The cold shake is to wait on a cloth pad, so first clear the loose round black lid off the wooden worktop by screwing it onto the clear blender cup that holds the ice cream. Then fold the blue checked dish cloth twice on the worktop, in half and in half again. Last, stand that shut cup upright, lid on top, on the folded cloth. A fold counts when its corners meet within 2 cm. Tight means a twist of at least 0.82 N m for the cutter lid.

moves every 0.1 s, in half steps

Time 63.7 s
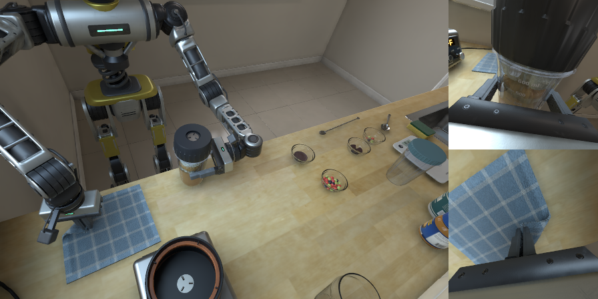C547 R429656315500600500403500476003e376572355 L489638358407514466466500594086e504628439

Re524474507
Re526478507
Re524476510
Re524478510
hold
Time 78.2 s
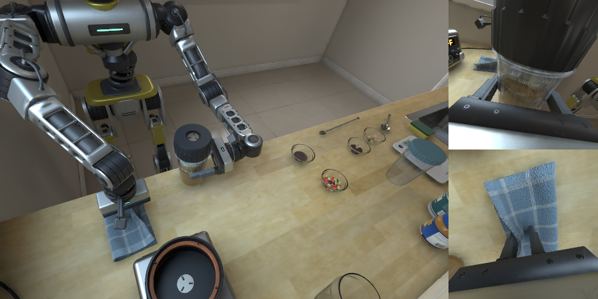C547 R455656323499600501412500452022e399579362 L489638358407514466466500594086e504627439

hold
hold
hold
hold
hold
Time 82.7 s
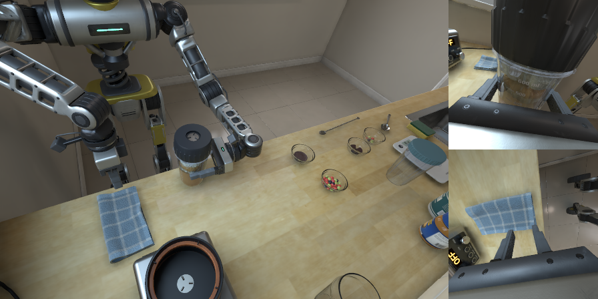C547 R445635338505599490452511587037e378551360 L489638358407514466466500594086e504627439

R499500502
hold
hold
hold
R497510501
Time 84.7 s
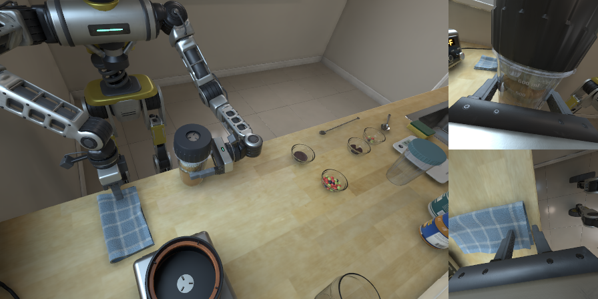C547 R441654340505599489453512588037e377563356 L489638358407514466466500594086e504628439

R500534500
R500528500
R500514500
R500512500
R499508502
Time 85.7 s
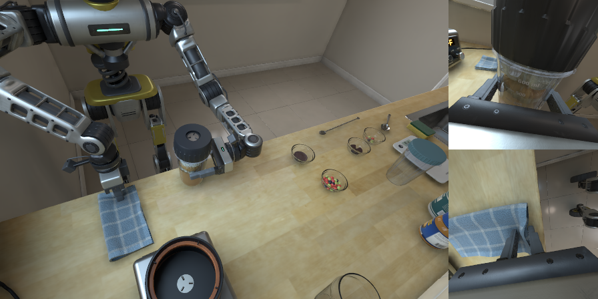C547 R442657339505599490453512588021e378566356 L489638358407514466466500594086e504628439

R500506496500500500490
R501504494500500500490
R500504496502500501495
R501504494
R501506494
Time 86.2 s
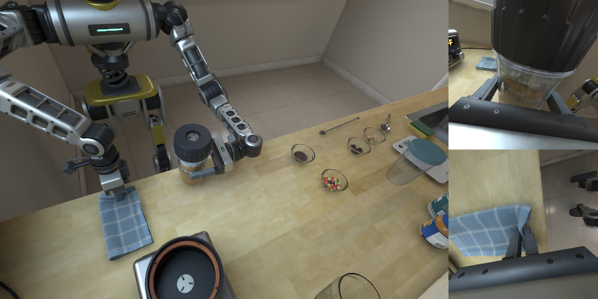C547 R442657338505599490453512588009e378566356 L489638358407514466466500594086e504628439

R501506494
R501504494
hold
hold
hold
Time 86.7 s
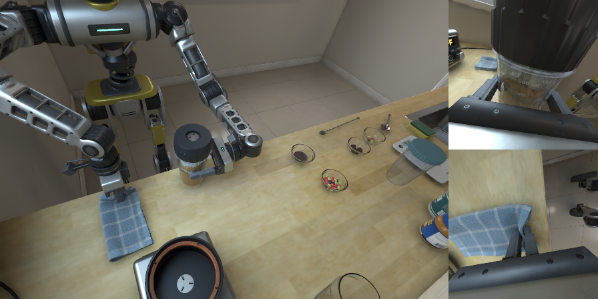C547 R443657337505599490453511588009e379567356 L489638358407514466466500594086e504628439

R502486497
R502468492498498499500
R508448484
R512432477
R521430461
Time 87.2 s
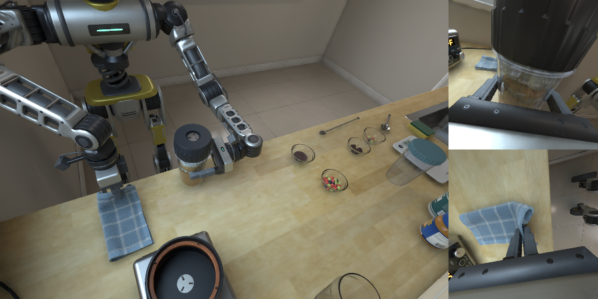C547 R445645333506599489453512587007e378562356 L489638358407514466466500594086e504628439

R529442449
R534466436
R536490430497500501500
R533516434497500498500
R532536440493500496500
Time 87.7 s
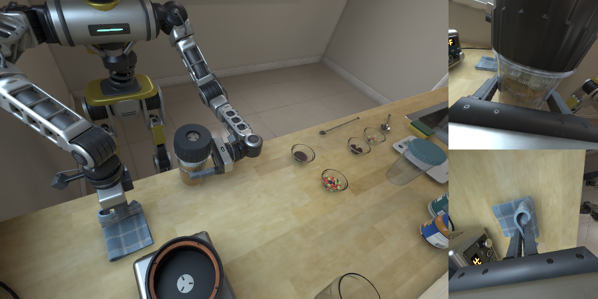C547 R454641315507599488453513587007e389568358 L489638358407514466466500594086e504628439

R526550450491500495500
R519554462491500495500
R512550477491500495500
R507540488493500496500
R501522494
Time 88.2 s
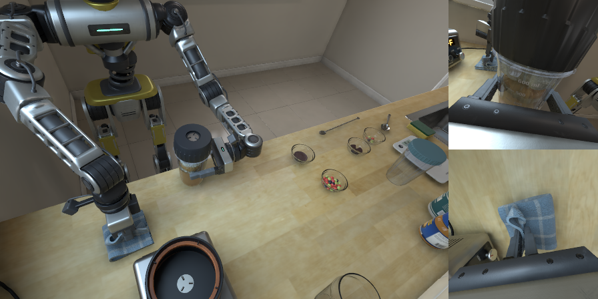C547 R458653308510598483454520586007e397580361 L489638358407514466466500594086e504628439

hold
hold
R502498497497500498500
R504494493
R504496493498500496500
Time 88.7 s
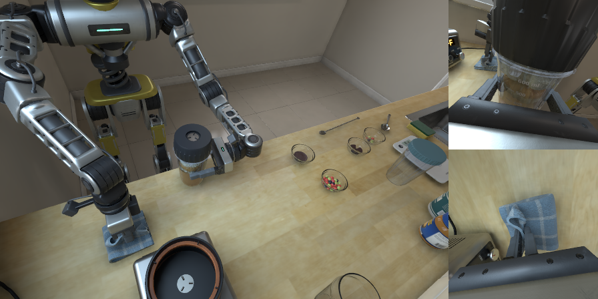C547 R459653307512597481454522586007e397581361 L489638358407514466466500594086e504627439

R503498495498500496515
R501500494497500498500
R502498492495500497518
R506496490493500496500
R507494488493500496500
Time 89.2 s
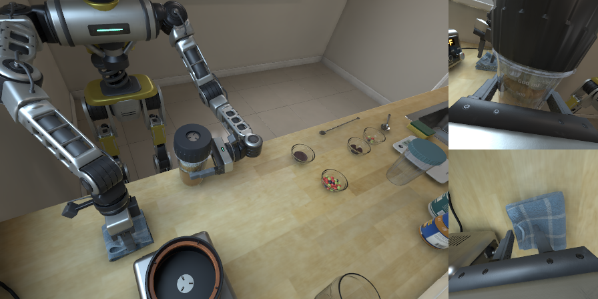C547 R460652305515596477454527585040e397580361 L489638358407514466466500594086e504627439

R505496491
R503498495
R501500498
hold
hold
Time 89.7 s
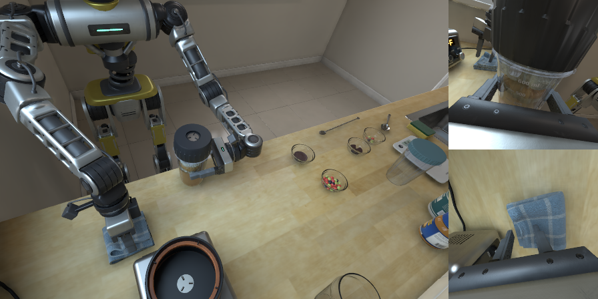C547 R460652304515596476455529584040e398581361 L489638358407514466466500594086e504628439

R500488500
R500474500
R495458504503500502500
R492452509507500504500
R491458511509500505500
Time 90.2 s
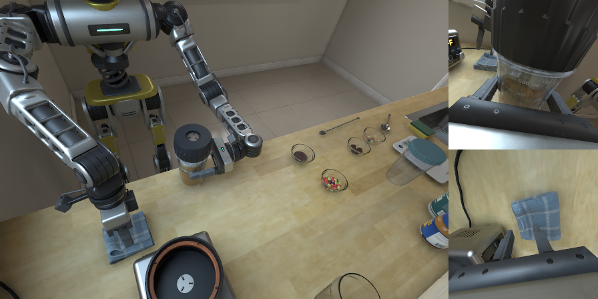C547 R459643305514597479454525585040e396576361 L489638358407514466466500594086e504627439

R492472509507500504500
R494484506
R496492502502500501500
R499498502
hold
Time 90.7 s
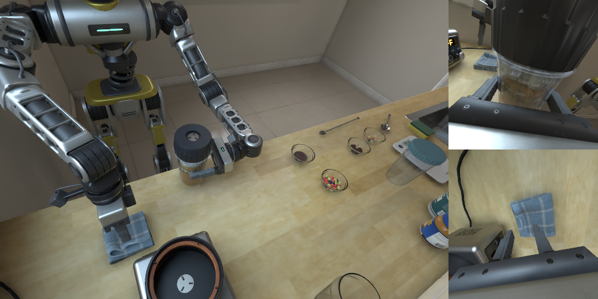C547 R458640306512598482454522586040e396574361 L489638358407514466466500594086e504627439

hold
hold
R493484507502500501500 L498480496500498500500
R484466514503500502500 L494462491500496500500
R475442522505500503500 L486448480499492502500
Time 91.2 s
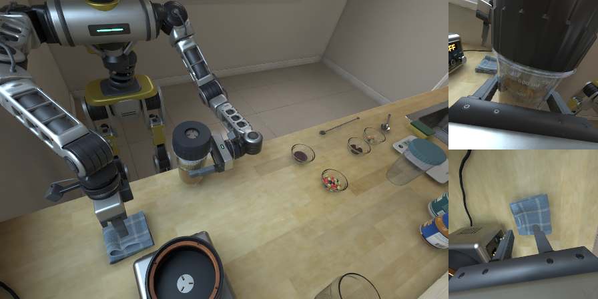C547 R456635308511598483453520586040e394571360 L488633357408514464464500593086e504628440

R470426531507500504500 L476448467499486502500
R464412536509500505500 L465458450499478502500
R460408539509500505500 L458470439500474500500
R460406539509500505500e460436508 L452480429500470500500
R462406540510498506500 L448484421497466501500
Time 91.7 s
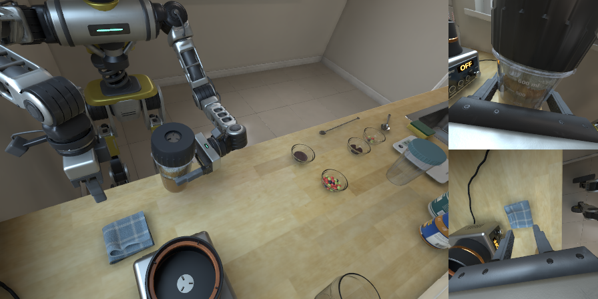C547 R447614317507599489453513587040e382554359 L479625343417514447446500584086e498631438

R461404542510498506500 L446490420497464501500
R460406539510500506500 L447492418500464500500
R461410537510500506500 L447492418500466500500
R466418536507500507500 L448492421497466501500
R474436527506500506500 L452496429498468499500
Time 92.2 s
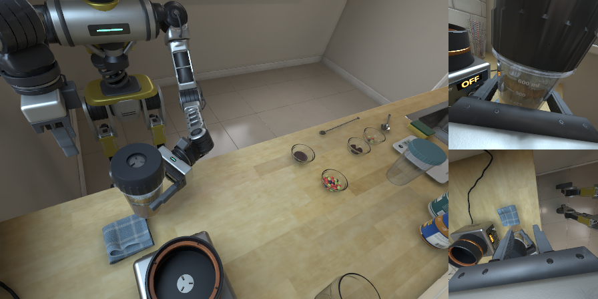C547 R437589327501600498452503588040e374542363 L465623321438514423422500563086e485633432

R482458517 L458500439500472500500
R492480509 L470502453500478500500
L476506467498484499500
L483508473498488499500
L485514479500492500500
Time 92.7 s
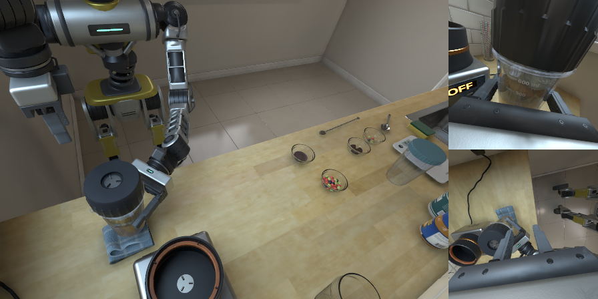C547 R435583329500600499452501588040e373540365 L456626308454514412411500546086e476632427

L489522487500494500500
L494528494
L498526499
L500518500
L498510499500498500500
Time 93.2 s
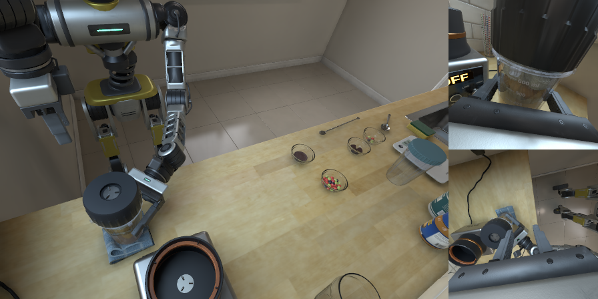C547 R435583329500600499452501588040e373540365 L455632306456514411410500544086e473632427

L500508500
L499504502
hold
hold
L499500502
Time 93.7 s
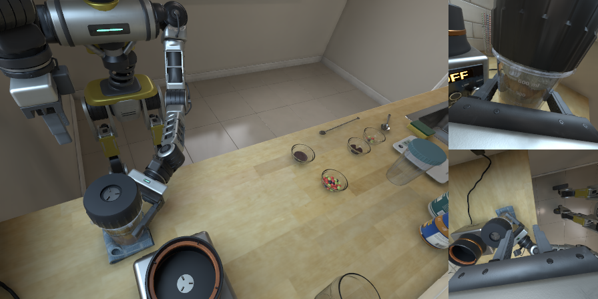C547 R435583329500600499452501588040e373540365 L455633306457514411410500544086e472632427

L500504500500500500510
L500504500
hold
hold
hold
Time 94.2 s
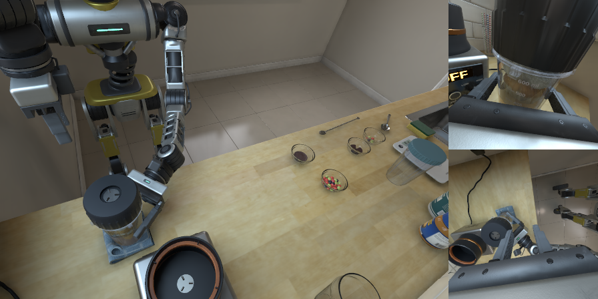C547 R435583329500600499452501588040e373540365 L455634306457514411410500544096e472632427

hold
hold
hold
hold
hold
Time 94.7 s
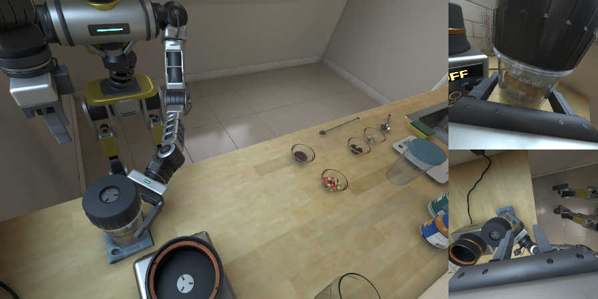C547 R435583329500600499452501588040e373540365 L455634306457514411410500544096e472632427

hold
hold
hold
hold
hold
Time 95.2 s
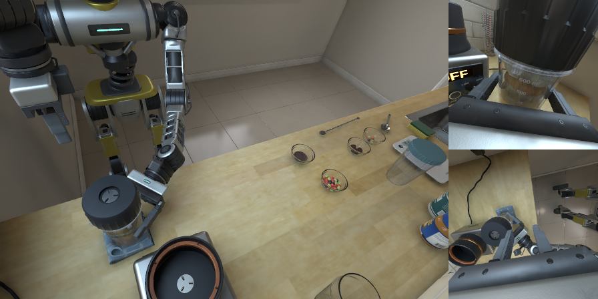C547 R435583329500600499452501588040e373540365 L455634306457514411410500544096e472632427

hold
hold
hold
hold
hold
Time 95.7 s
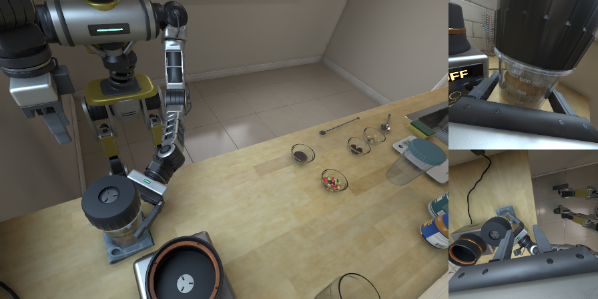C547 R435583329500600499452501588040e373540365 L455634306457514411410500544096e472632427

L500500500500500500514
hold
hold
hold
L503500507
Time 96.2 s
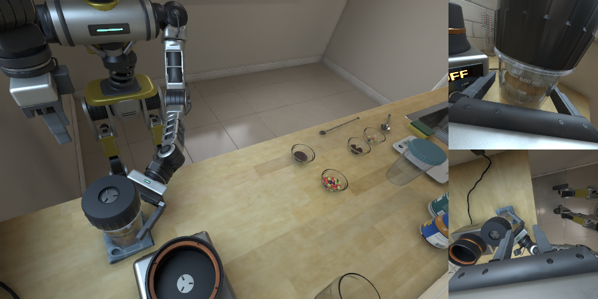C547 R435583329500600499452501588040e373540365 L455634306457514411410500544110e472632427

L509498520
L518498537
L526498553
L530492563
L531488564e528532554
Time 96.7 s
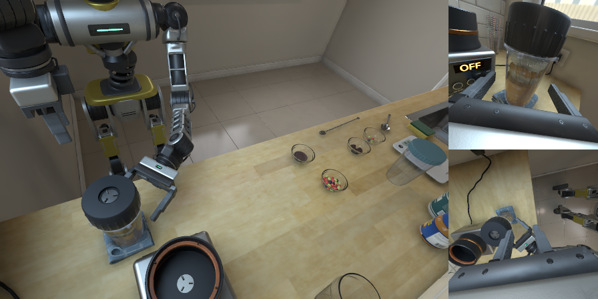C547 R435583329500600499452501588040e373540365 L461633319457514411410500543110e475639437

L532480566
L533472572
L535464573
L535462569
L529466555
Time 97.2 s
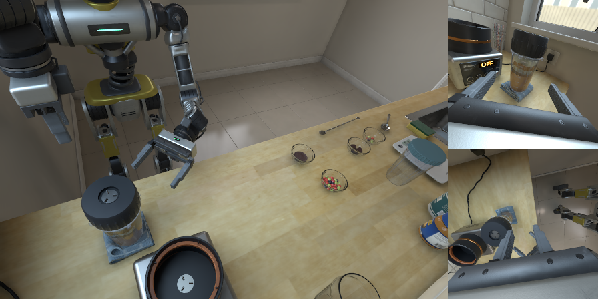C547 R435583329500600499452501588040e373540365 L471624338457514411410500543110e483645451

L520476540
L511486523
hold
hold
hold
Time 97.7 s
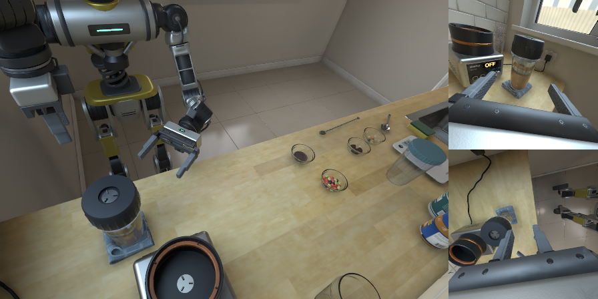C547 R435583329500600499452501588040e373540365 L473622342457514411410500543110e485646455

hold
hold
hold
hold
hold
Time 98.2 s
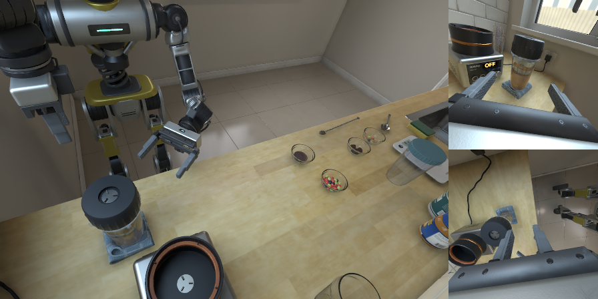C547 R435583329500600499452501588040e373540365 L473622342457514411410500544110e485646455

hold
hold
hold
hold
hold
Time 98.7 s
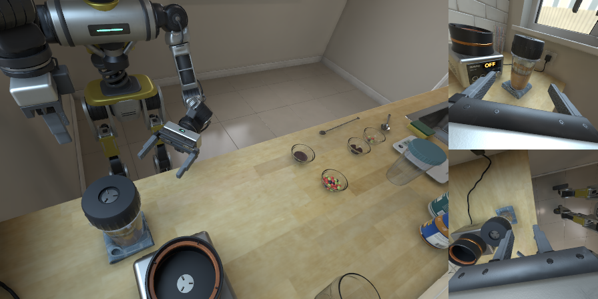C547 R435583329500600499452501588040e373540365 L473622342457514411410500544110e485646455

hold
hold
